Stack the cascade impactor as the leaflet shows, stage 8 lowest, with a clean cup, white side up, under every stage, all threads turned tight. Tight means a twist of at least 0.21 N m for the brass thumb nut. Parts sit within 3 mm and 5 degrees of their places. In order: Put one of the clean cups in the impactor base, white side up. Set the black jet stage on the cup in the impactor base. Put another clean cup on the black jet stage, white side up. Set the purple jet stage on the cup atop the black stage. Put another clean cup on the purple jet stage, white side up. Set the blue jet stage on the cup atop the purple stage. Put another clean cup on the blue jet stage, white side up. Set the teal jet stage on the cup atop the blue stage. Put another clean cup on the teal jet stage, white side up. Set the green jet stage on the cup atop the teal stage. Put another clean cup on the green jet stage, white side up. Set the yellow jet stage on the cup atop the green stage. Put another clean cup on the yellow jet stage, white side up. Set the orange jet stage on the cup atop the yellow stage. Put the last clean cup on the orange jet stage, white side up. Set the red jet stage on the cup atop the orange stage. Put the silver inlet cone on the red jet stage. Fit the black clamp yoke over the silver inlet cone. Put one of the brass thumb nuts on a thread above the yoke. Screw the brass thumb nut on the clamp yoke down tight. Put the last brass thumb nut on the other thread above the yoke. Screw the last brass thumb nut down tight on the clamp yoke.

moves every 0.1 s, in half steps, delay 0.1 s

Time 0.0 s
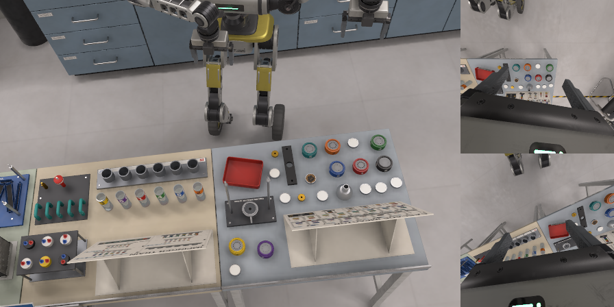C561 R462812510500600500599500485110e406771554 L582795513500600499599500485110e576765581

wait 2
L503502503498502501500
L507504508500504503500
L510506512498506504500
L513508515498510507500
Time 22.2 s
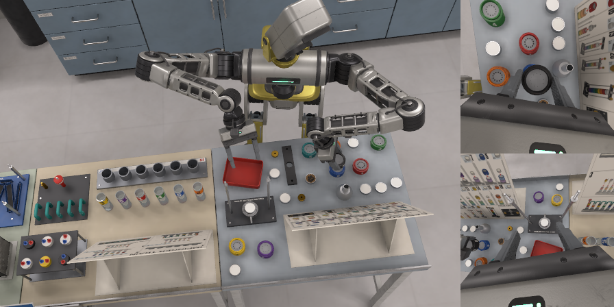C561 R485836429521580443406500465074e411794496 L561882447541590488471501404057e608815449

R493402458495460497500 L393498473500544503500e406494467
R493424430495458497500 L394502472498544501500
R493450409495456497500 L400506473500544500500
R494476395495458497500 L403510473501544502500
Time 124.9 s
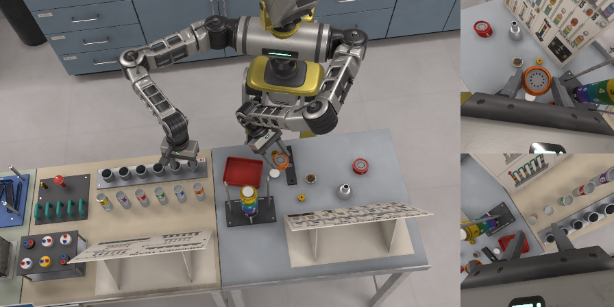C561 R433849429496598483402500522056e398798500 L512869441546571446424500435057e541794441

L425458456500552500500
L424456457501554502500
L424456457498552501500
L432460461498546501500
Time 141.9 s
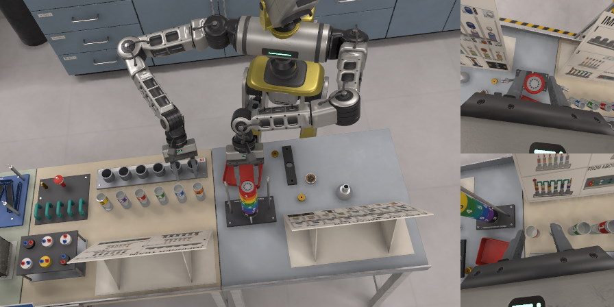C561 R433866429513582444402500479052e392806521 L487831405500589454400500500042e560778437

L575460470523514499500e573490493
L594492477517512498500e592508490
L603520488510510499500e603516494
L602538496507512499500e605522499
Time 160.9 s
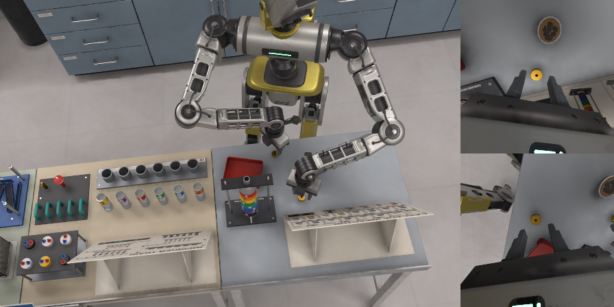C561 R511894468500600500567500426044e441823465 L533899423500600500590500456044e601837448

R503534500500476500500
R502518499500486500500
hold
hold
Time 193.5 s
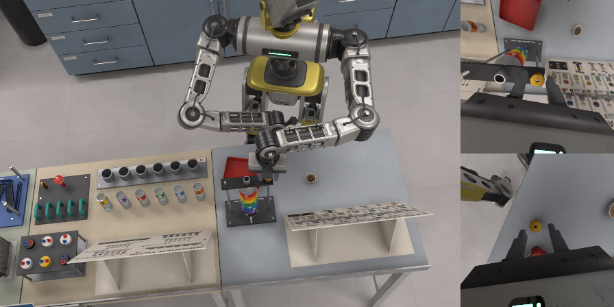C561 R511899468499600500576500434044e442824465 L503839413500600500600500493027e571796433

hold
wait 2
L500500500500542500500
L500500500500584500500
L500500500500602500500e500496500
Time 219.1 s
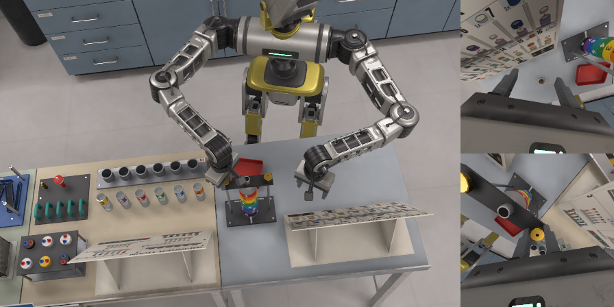C561 R469839410500600499427500431026e427788469 L537849405500600500414500552074e601802438

R495500504501614502500e500488503
R495500504503614500500
R495500504502614499500
R495500504502614499500
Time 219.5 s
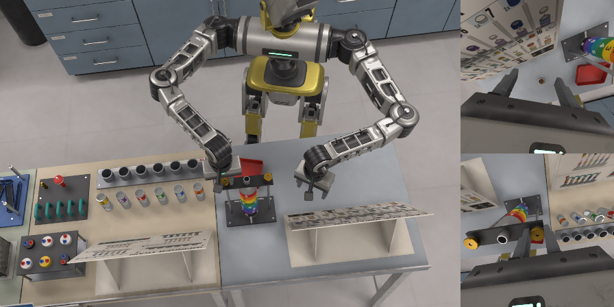C561 R469839410500600499400500507026e427786469 L537849405500600500414500552074e601802438

R497500505502614499500
R498500504502614499500
R498500504502614499500
R498500504500614500500e501488502
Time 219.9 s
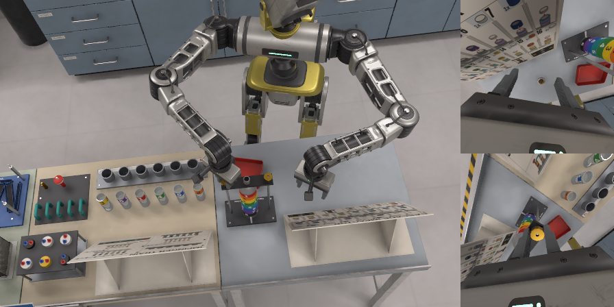C561 R468839410500600500438500579026e427785469 L537849405500600500414500552074e601802438

R498500504500614500500
R500502503500614500500
R500502503500614500500
R498502501500614500500
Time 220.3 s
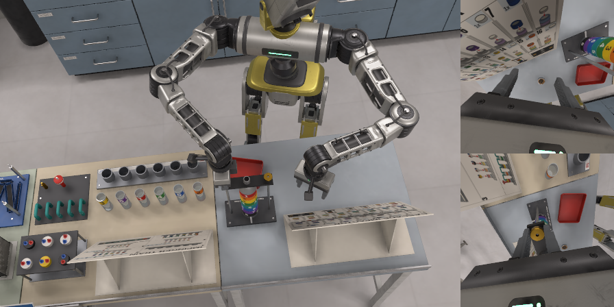C561 R468839410500600500517500599026e427782470 L537849405500600500414500552074e601802438

R498502501500604500511e503484503
R500502500500566500500
hold
R500500500
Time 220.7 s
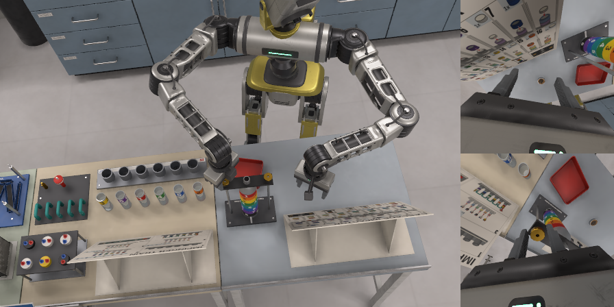C561 R468839410500600500563500578037e428780470 L537849405500600500414500552074e601802438

R500498500500492500500
R500498500500454500500
R500500500500412500500
R500502500500392500500
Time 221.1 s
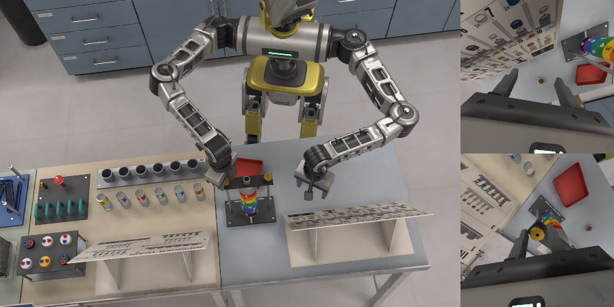C561 R468839410500600500534500594037e428781470 L537849405500600500414500552074e601802438

R500500500500388500500
R500500500500388500500
R500500500500388500500
R500500500500388500500
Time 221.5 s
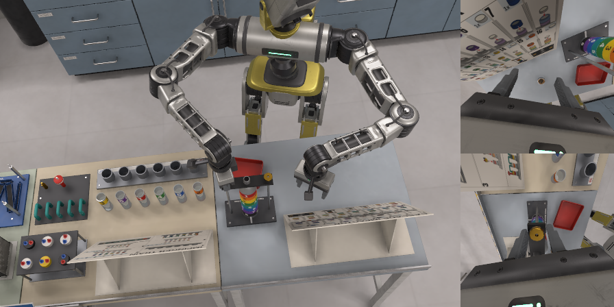C561 R468839410500600500454500589037e427784470 L537849405500600500414500552074e601802438

R500500500500388500500
R500500500500388500500
R500500500500388500500
R500500500500388500500
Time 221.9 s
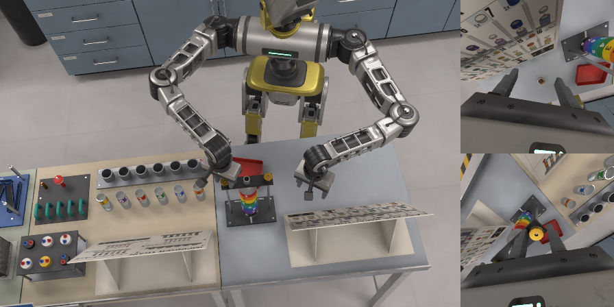C561 R468839410500600500403500526037e427786469 L537849405500600500414500552074e601802438

R500500500500388500500
R500500500500388500500
R500500500500388500500e502500499
R500500500500388500500
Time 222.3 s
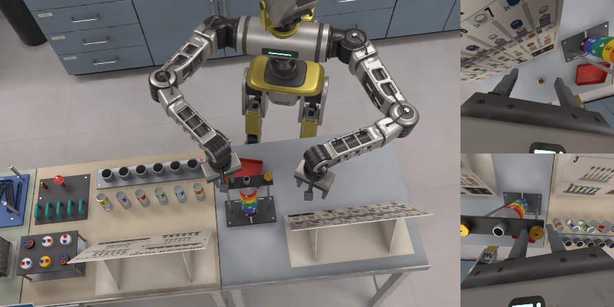C561 R468839410500600500416500446037e427787469 L537849405500600500414500552074e601802438

R500500500500388500500
R500500500500388500500
R500500500500388500500
R500500500500388500500
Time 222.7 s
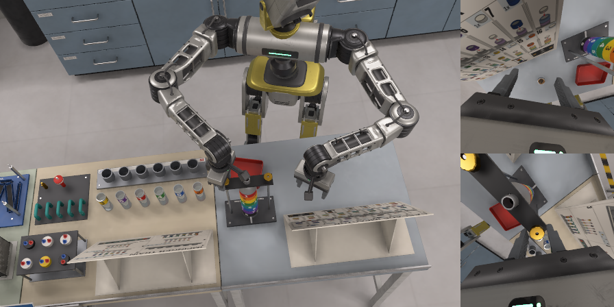C561 R468839410500600500483500401037e426788469 L537849405500600500414500552074e601802438

R500500500500388500500
R500500500500388500500
R500500500500388500500
R500500500500388500500
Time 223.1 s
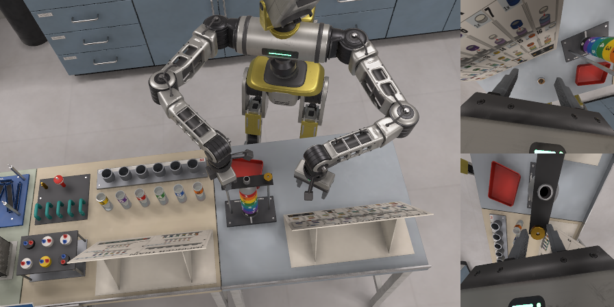C561 R468839410500600500561500421037e426790469 L537849405500600500414500552074e601802438

R500500500500388500500
R500500500500386500500
R500500500500388500500e502498499
R500500500500388500500
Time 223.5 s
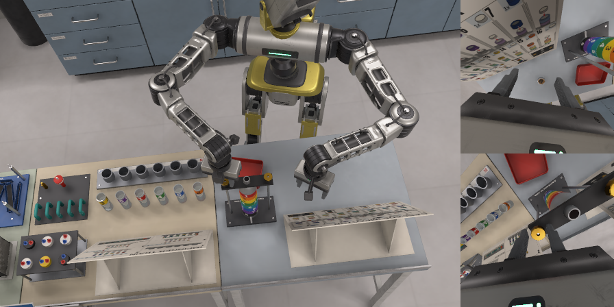C561 R468839410500600500600500492037e426791469 L537849405500600500414500552074e601802438

R500500500500396500500
R500502500500434500500
R500500500500476500500
hold
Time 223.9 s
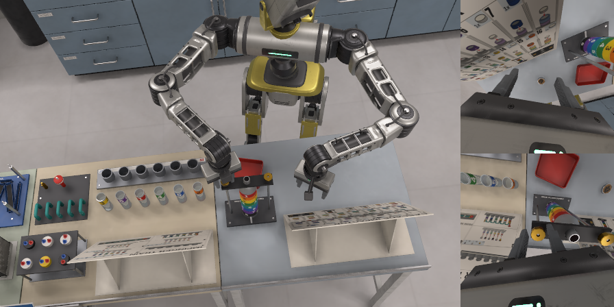C561 R468839410500600500591500541037e426791469 L537849405500600500414500552074e601802438

R500500500500500500462
R500500500
hold
hold
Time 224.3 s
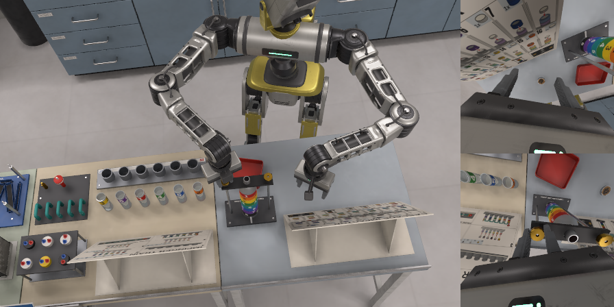C561 R469839410501600500591499541027e426791469 L537849405500600500414500552074e601802438

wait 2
R499500498500546503500
R499500498500592503500
R499500498500612500500
R496500498500614500500
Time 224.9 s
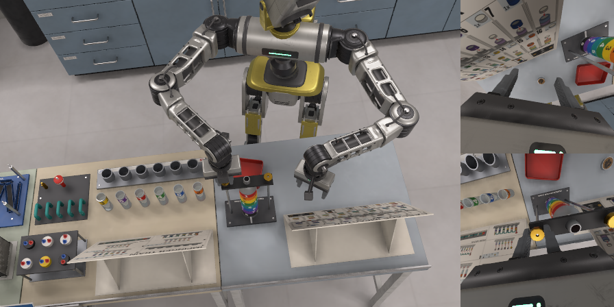C561 R469839411500600500599500490026e426791469 L537849405500600500414500552074e601802438

R496500498500614500500
R496500498500614500500e500486503
R496500498501614502500
R494500500501614502500
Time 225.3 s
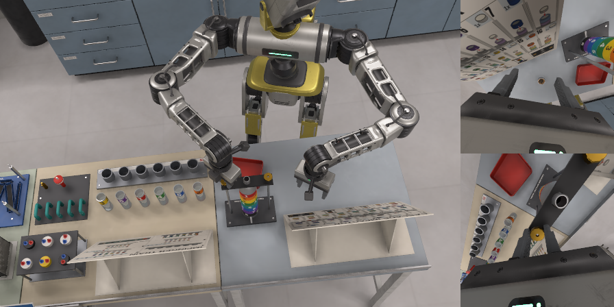C561 R469839410500600500559500420026e427789469 L537849405500600500414500552074e601802438

R494500500500614500500
R494500500501614502500
R493500501501614502500
R493500501501614502500
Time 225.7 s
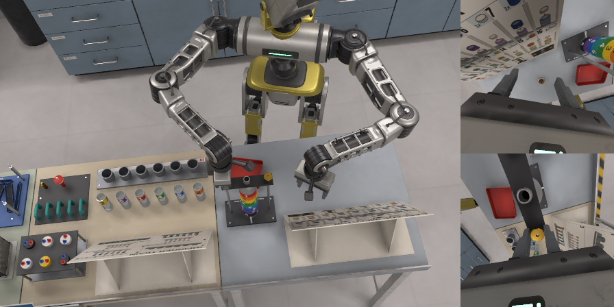C561 R469839410500600500481500402026e427788469 L537849405500600500414500552074e601802438

R494500502501614502500
R494500502500614500500
R494500502500614500500
R495500504503614500500
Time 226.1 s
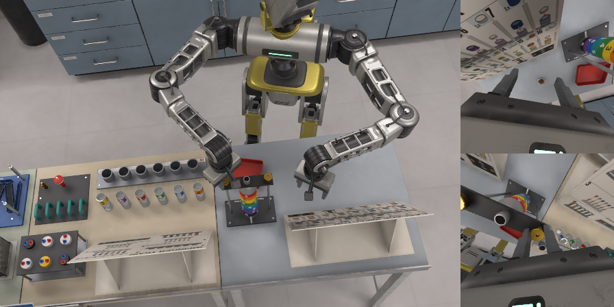C561 R469839410500600499414500448026e427787469 L537849405500600500414500552074e601802438

R495500504503614500500
R495500504502614499500
R495500504500612500500e498486504
R497500505500612500500
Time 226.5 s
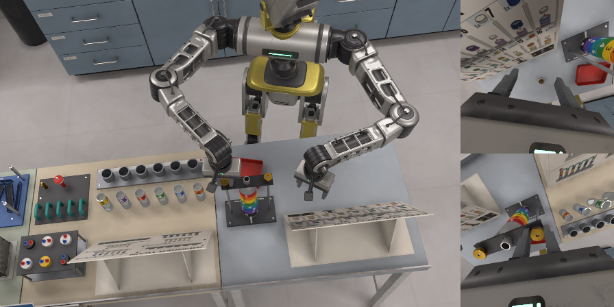C561 R469839410500600499404500528026e427786469 L537849405500600500414500552074e601802438

R498500504502614499500
R498500504502614499500
R498500504500614500500
R500500503500614500500
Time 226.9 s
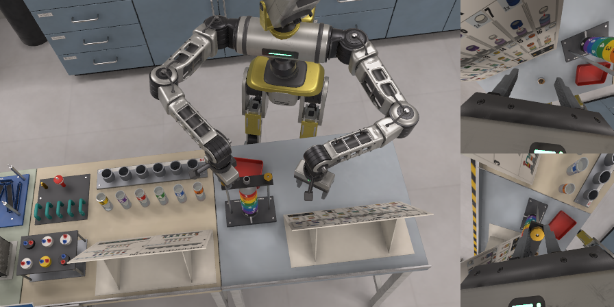C561 R468839410500600500456500590026e427784470 L537849405500600500414500552074e601802438

R500500503500614500500
R500502503500612500500
R498502501500612500500
R498502501500604500511
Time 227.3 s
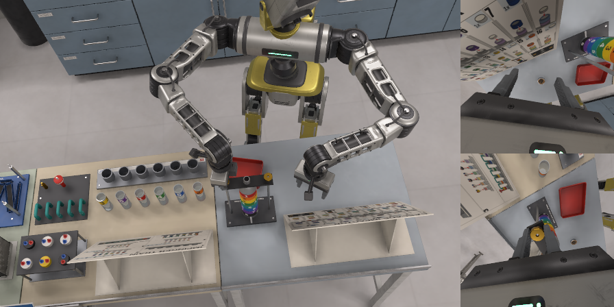C561 R468839410500600500537500593026e428782470 L537849405500600500414500552074e601802438

R500502500500566500500
R500500500
R500498500499504498500
R500498500499494498500
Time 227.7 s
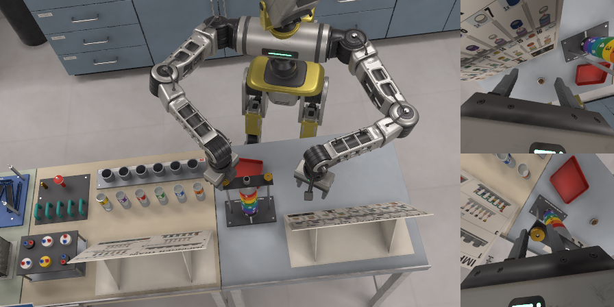C561 R468840410500600500563500578037e427782470 L537849405500600500414500552074e601802438

R500500500500458500500
R500500500501418502500e502500499
R502500499500398500500
R502500499500396500500
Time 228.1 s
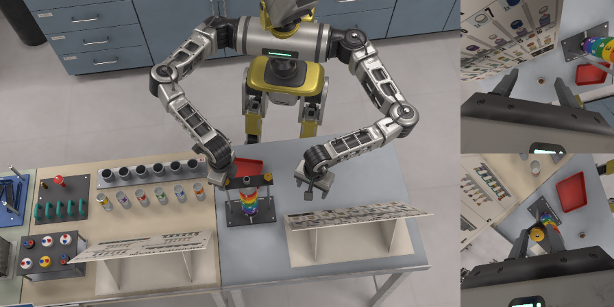C561 R468839410500600500518500598037e427782470 L537849405500600500414500552074e601802438

R498502501500396500500
R500500500500396500500
R500500500500396500500
R500500500500396500500
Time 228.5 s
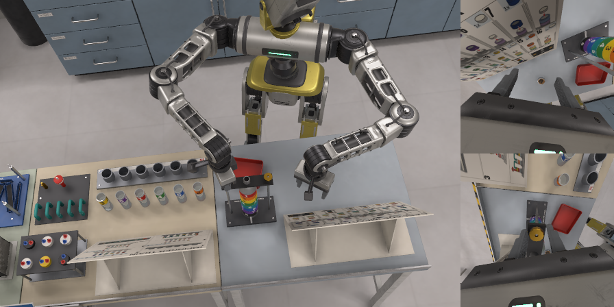C561 R468839410500600500444500583037e427784469 L537849405500600500414500552074e601802438

R500500500500396500500
R500500500500394500500
R500500500500394500500
R500500500500396500500
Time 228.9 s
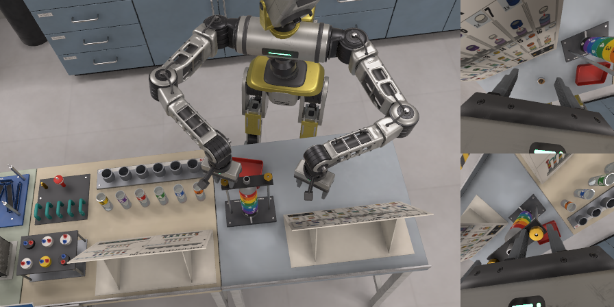C561 R468839410500600500402500520037e427786469 L537849405500600500414500552074e601802438

R500500500500396500500
R500500500500396500500
R500500500500396500500
R500500500500396500500e500500500
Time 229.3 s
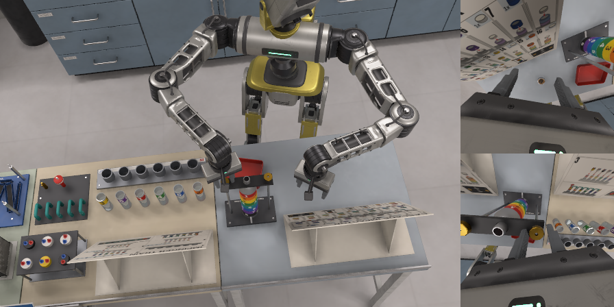C561 R468839410500600500416500446037e427788469 L537849405500600500414500552074e601802438

R500500500500396500500
R500500500500396500500
R500500500500396500500
R500500500500396500500
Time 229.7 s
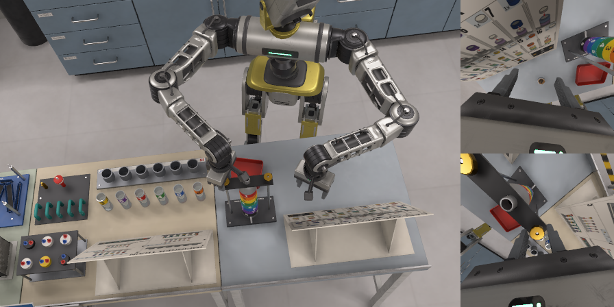C561 R468839410500600500477500403037e426789469 L537849405500600500414500552074e601802438

R500500500500396500500
R500500500500402500500
R500500500500438500500
hold
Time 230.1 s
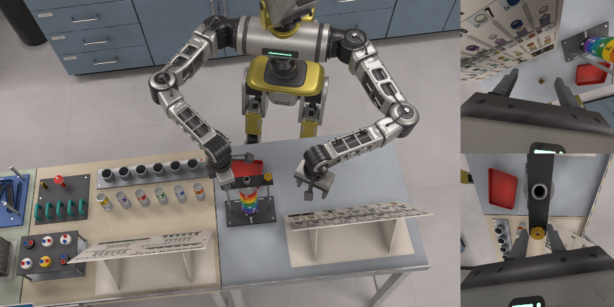C561 R468839410500600500541500409037e426790469 L537849405500600500414500552074e601802438

R500500500500496500500
R500500500500500500462
hold
hold
